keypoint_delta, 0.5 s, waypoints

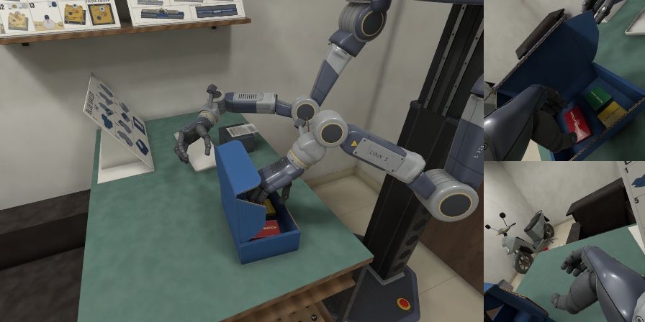R -146 438 673, 27 40 -88, -96 1 -29, 48, tips 15 15 124, 21 78 125, 4 78 125, -13 79 121, -28 80 110. L 60 477 506, -1 100 0, 99 1 11, 47, tips 15 -16 124, 21 -78 126, 4 -78 125, -13 -79 121, -28 -81 109. Base. Camera 1387, -1 57 82, 100 2 0

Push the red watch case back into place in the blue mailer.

R509505473508508509500508503t500500500i500500500m500500500r500500500l500500500 L480577494501498499510501502t500500500i500500500m500500500r500500500l501500500 B500500500
